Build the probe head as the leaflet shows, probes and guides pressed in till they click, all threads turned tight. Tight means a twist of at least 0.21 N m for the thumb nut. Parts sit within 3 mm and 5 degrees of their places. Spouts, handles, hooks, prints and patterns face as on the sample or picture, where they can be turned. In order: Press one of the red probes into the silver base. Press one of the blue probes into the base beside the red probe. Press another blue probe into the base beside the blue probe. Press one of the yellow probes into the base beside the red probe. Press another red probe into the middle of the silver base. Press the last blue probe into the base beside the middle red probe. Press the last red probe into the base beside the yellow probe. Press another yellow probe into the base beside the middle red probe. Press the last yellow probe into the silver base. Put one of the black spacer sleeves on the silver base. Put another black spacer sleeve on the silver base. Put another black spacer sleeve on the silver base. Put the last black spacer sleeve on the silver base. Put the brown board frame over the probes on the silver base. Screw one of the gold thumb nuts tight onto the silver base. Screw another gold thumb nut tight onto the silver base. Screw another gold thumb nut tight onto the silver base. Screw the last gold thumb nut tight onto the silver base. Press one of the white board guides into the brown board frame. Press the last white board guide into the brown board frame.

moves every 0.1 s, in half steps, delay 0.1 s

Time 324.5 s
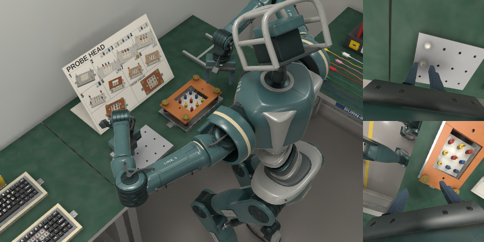C552 R535815549500600499400500510080e587748598 L446830471500600500569500572028e460761399

R580494582
R580494582
R582494583500500500500
R582494583
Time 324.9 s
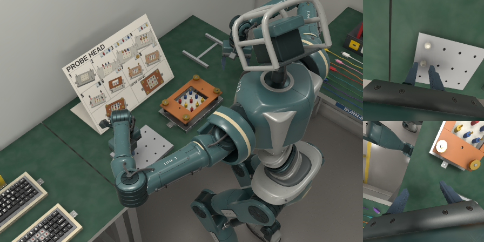C552 R552813566500600500400500510080e616751600 L446830471500600500569500572028e460761399

R578496580
R573494578
R561496567
R544496549
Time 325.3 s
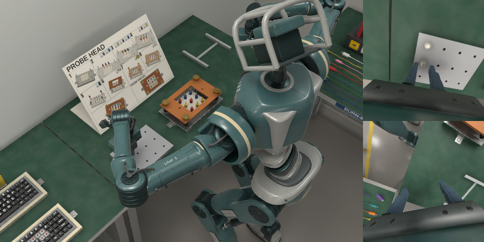C552 R568812583500600500400500510080e640759592 L446830471500600500569500572028e460761399

R527498529
hold
hold
R500500500
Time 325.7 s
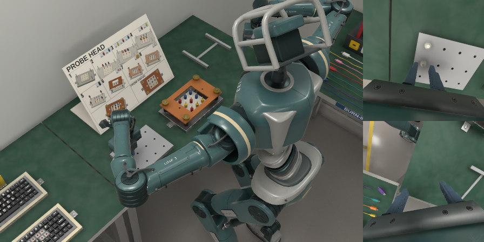C552 R573812588500600500400500510080e648762588 L446830471499600500569500572028e460761399

hold
L500506500
L498518499
L498526499
L500528500
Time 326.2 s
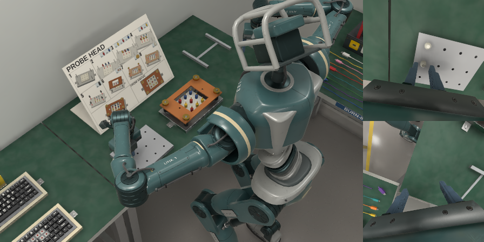C552 R573812588500600500400500510080e647762588 L446832471500600500569500572028e460761399

L500522500
L500512500
hold
hold
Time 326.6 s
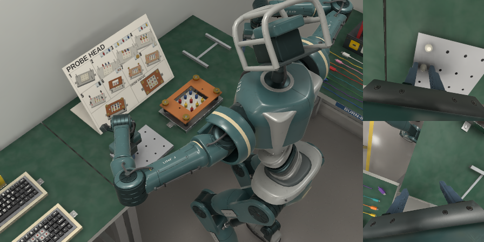C552 R573812588500600500400500510080e647762588 L446836471500600500569500572028e459762400

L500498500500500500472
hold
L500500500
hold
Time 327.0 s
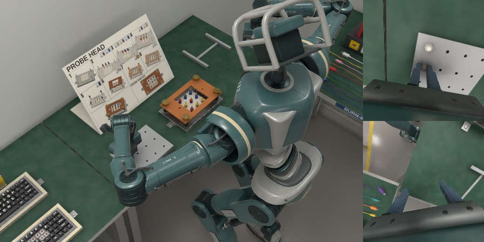C552 R573812588500600500400500510080e647762588 L446836471500600500569500572015e460762400

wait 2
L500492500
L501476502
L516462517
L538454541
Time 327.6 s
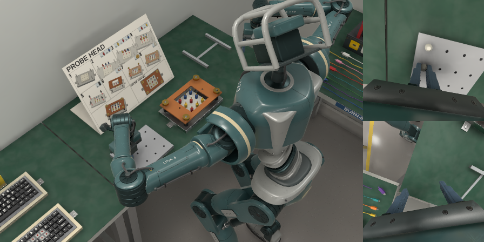C552 R573812588500600500400500510080e647762588 L446834472499600500569500572014e460761399

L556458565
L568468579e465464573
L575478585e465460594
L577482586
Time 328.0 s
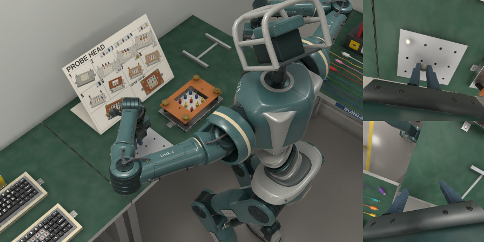C552 R573812588500600500400500510080e647762588 L456826483499600500569501572016e455756409

L578484588
L578482588
L578484586e494472617
L578484588e503472620
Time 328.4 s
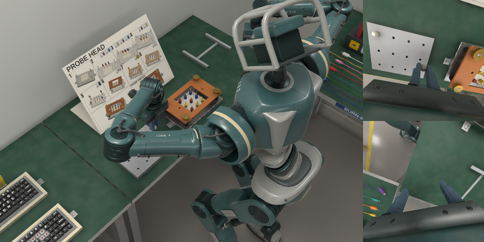C552 R573812588500600500400500510080e647762588 L472822501499600500569501572014e450750431

L575484585e513476617
L572488580
L559494566
L544500549
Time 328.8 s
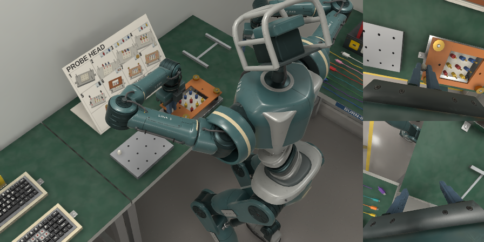C552 R573812588500600500400500510080e647762588 L488819518500600500569501572014e451745455

L523508528
L509510513
L501510502
hold
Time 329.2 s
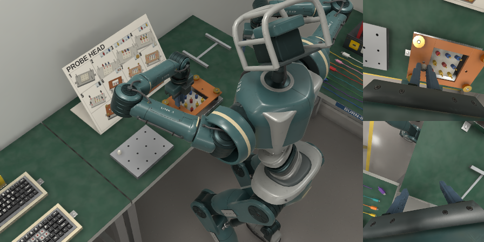C552 R573812588500600500400500510080e647762588 L494820526500600500569500572014e454746465

hold
hold
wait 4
L500506500
L499512502
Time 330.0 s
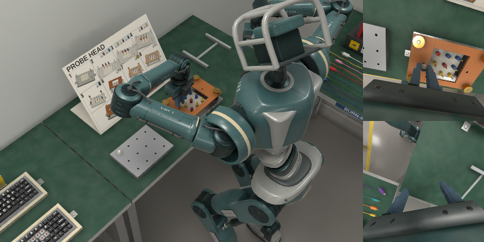C552 R573812588500600500400500510080e647762588 L494821525500600500569500572014e454746465

L499516502
L500514500
L500514500
L500512500
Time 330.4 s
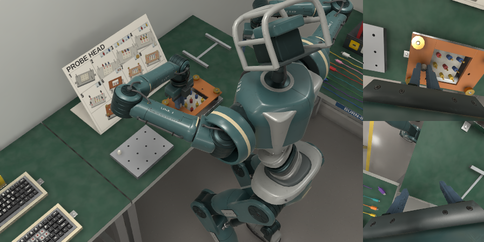C552 R573812588500600500400500510080e647762588 L494823526500600500569500572014e453747465

L500512500
L500510500
L500512500
L500516500
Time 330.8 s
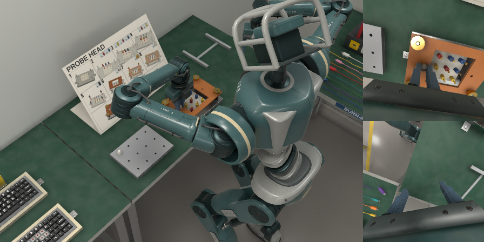C552 R573812588500600500400500510080e647762588 L494826526500600500569500572014e453749466

L500520500
L500522500
L500516500
L500508500
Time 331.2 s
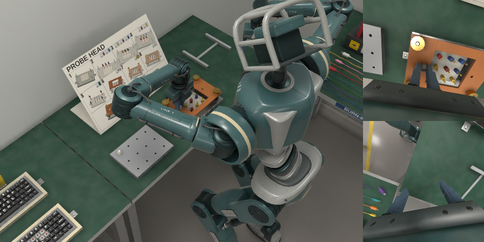C552 R573812588500600500400500510080e647761588 L494826526500600501569500572014e453749466

L500502500
L500496500
hold
hold
L500494500500500500510
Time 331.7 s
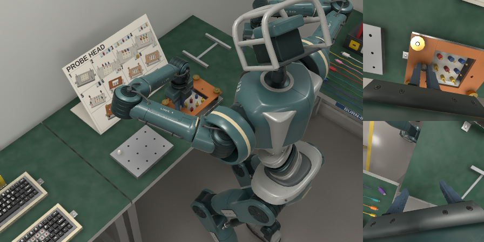C552 R573812588500600500400500510080e647762588 L494826526500600500569500572014e453749466

hold
hold
hold
L500500500
L500488500e502486499
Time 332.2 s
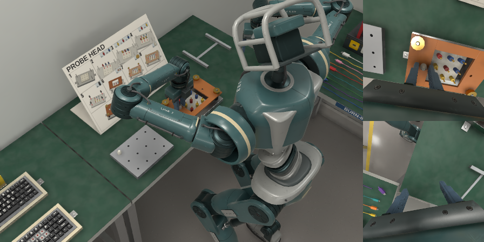C552 R573812588500600500400500510080e647762588 L494825526500600500569500572024e453749466

L497474497
L479470481
L457474464500500500504
L435484447
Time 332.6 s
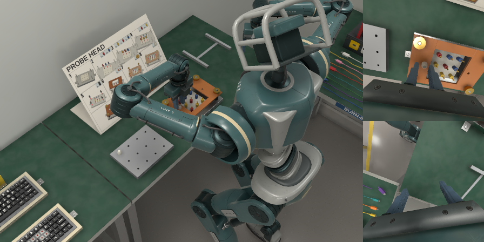C552 R573812588500600500400500510080e647761588 L492821524500600500569500572024e453746463

L419492436
L414500430
L414502430e495510398
L414502432e502508402
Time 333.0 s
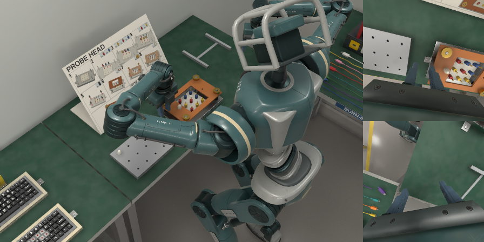C552 R573812588500600500400500510080e647762588 L477819512500600500569500572028e449747443

L414502432
L414502432
L413504430
L414506430
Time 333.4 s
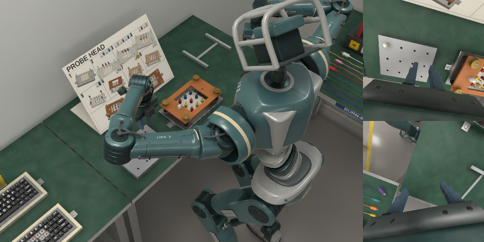C552 R573812588500600500400500510080e647762588 L459819498500600500569500572028e451751424

L418512433
L426528440
L438544450
L461546469
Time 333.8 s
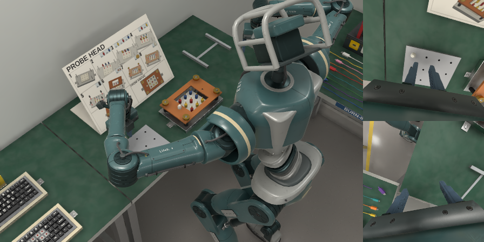C552 R573812588500600500400500510080e647762588 L442822484500600500569500572028e454756410

L483538487e501504498
L497522497
hold
L499500502
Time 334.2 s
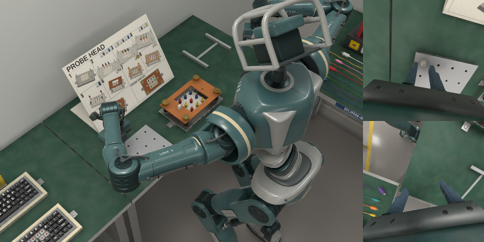C552 R573812588500600500400500510080e647762588 L437830480500600500569500572028e455758408

hold
hold
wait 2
L500512500
L500524500
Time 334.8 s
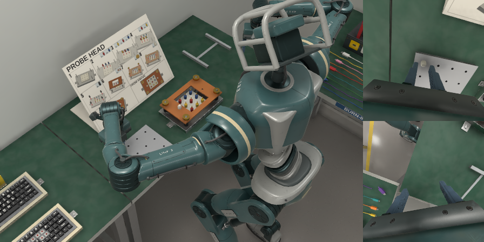C552 R573812588500600500400500510080e647762588 L437830480499600500569500572028e455758409

L500530500
L500526500
L500516500
L500506500
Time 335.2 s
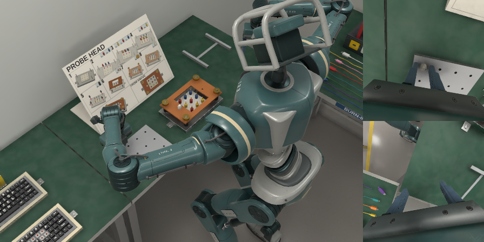C552 R573812588500600500400500510080e647762588 L437836480500600500569500572028e454759410

hold
L501500498500500500472
hold
L500500500
hold
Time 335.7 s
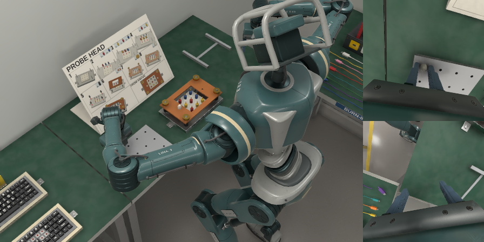C552 R573812588500600500400500510080e647762588 L437836480500600500569500572020e454759410

hold
hold
L500498500
L500484500
L503466503
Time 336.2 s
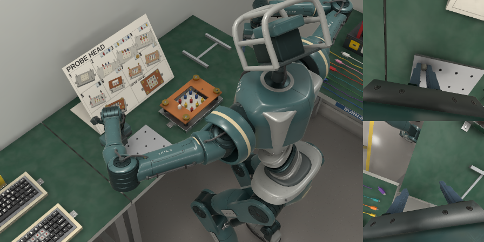C552 R573812588500600500400500510080e647762588 L437835480500600500569500572014e454759410

L513444512
L527430523
L548436542
L566452558e486468546
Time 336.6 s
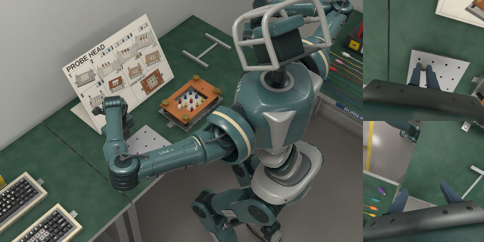C552 R573812588500600500400500510080e647762588 L441824483499600500569500572014e455757409

L577470569e483466564
L582484573e482470572
L584492573e484476581
L584492573e489476586
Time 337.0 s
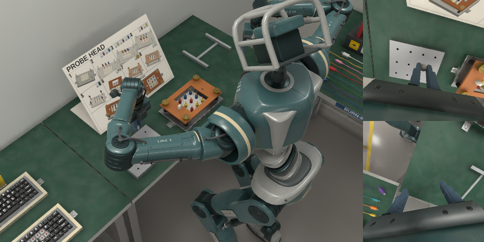C552 R573812588500600500400500510080e647762588 L457818497499600500569501572014e451751421

L584494573e493480592
L582492573e499480594
L583492571e506480598
L583492571e514482600
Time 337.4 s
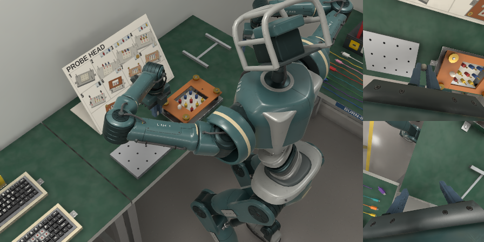C552 R573812588500600500400500510080e647762588 L474816513499600500569501572014e450746441

L584492573
L586492576
L584492573
L584492573
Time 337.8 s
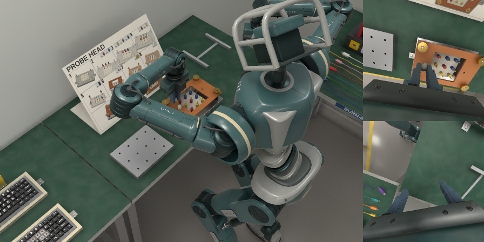C552 R573812588500600500400500510080e647762588 L492815528500600500569500572014e453743462

L582492573e550490592
L582496573
R500500500 L578504567
L568516560
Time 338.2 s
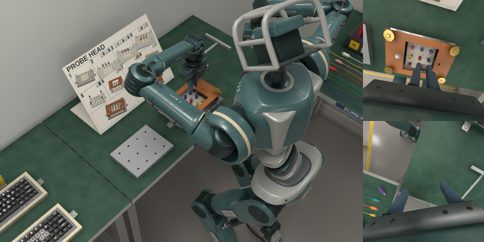C552 R573812588500600500400500510080e647762588 L509814543500600500569500572014e463742482

L544528540
L523530521
L507526506
L502516501
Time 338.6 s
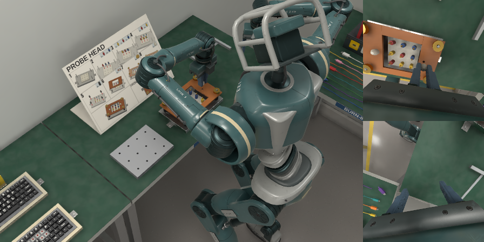C552 R572812588500600500400500510080e647762588 L518819550500600500569500572014e471745493

L500508500
hold
hold
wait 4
L501506498
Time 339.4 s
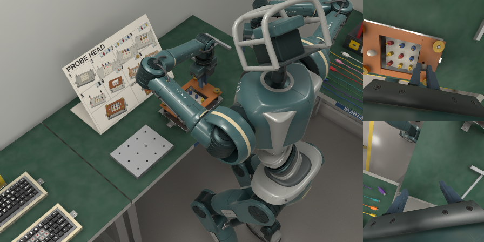C552 R573812588500600500400500510080e647762588 L518821550500600500569500572014e471746494

L501514498
L501518498
L500516500
L500512500
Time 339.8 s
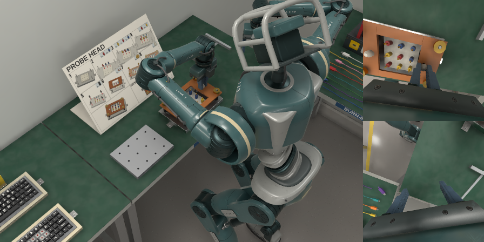C552 R573812588500600500400500510080e647762588 L518823550500600500569500572014e471748494

L500512500
L500512500
L500512500
L500512500
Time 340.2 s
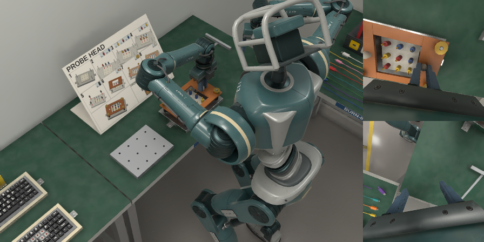C552 R573812588500600500400500510080e647762588 L518826550500600500569500572014e471749494

L500516500
L500520500
L501522498
L501516498
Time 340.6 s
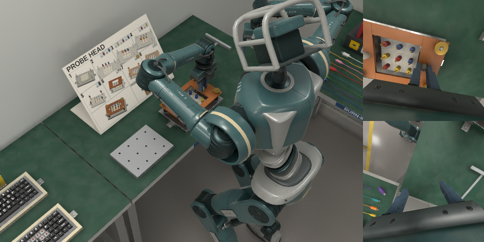C552 R573812588500600500400500510080e647762588 L518826550500600501569500572014e471749495

L501510498
L501502498
L501496498
hold
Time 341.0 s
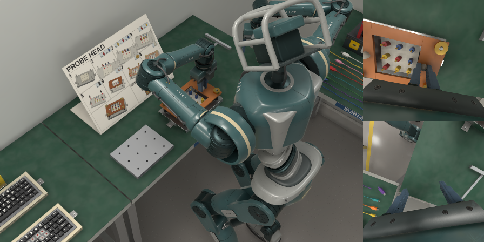C552 R573812588500600500400500510080e647762588 L518826550500600500569500572014e471749495

hold
L500496500500500500510
Le504490501
hold
hold
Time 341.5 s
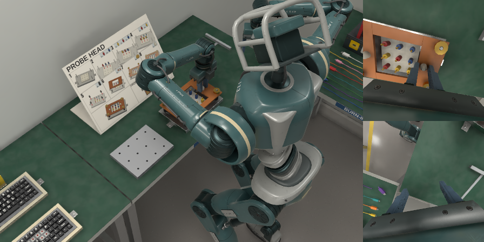C552 R573812588500600500400500510080e647762588 L518826550500600501569500572024e471749494

L500498500
L501486498
L497470497
L482458482
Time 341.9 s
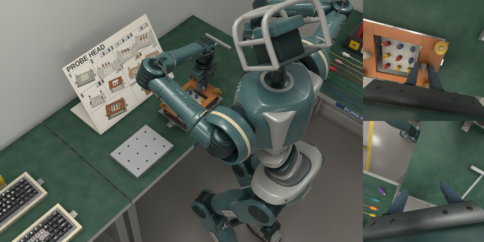C552 R572812588500600500400500510080e647762588 L518825550500600500569500572024e471748494

L467456465500500500540
L446464442498500499540
L432476427498500499540
L424484421500500500540
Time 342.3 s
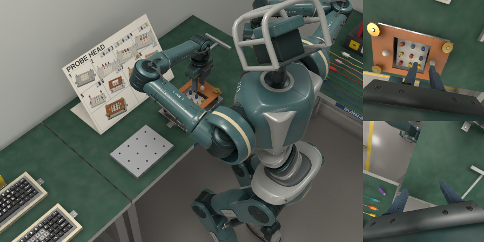C552 R573812588500600500400500510080e647762588 L512816543500600500569500572034e466743486

L422490418500500500537e450490397
L420492418e458494396
L422492418e465500393
L422492418e473504389
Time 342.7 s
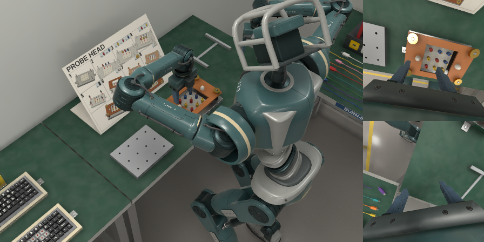C552 R573812588500600500400500510080e647762588 L496813526500600501569499572070e455741465

L422490418
L425490423
L433492430
L449496447
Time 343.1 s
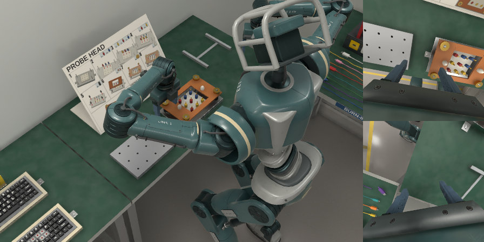C552 R573812588500600500400500510080e647762588 L480811510500600501569500572080e451743441

L465496464
L482498482
hold
hold
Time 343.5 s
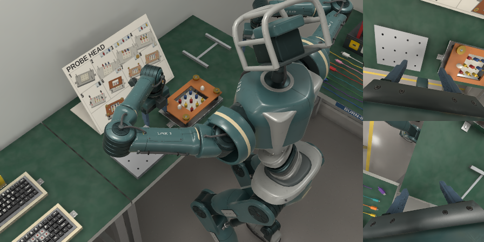C552 R573812588500600500400500510080e647762588 L472811501500600500569500572080e451746429

hold
hold
hold
hold
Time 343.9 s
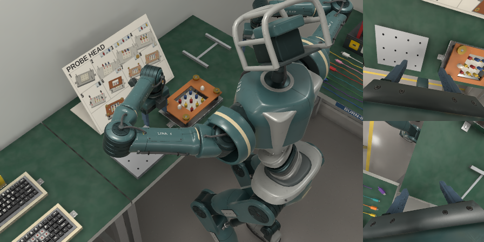C552 R573812588500600500400500510080e647762588 L472811501500600500569500572080e451746429

hold
hold
hold
hold
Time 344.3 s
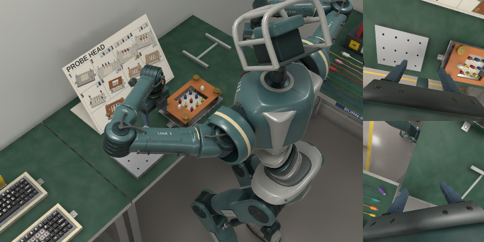C552 R573812588500600500400500510080e647762588 L472811501500600500569500572080e451746430

hold
hold
hold
hold
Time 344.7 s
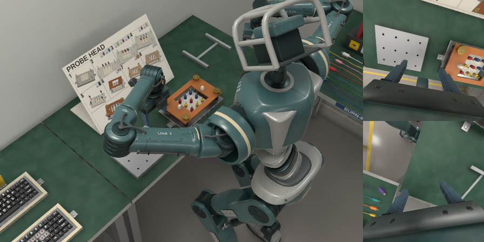C552 R573812588500600500400500510080e647762588 L472811501500600500569500572080e451746430

done
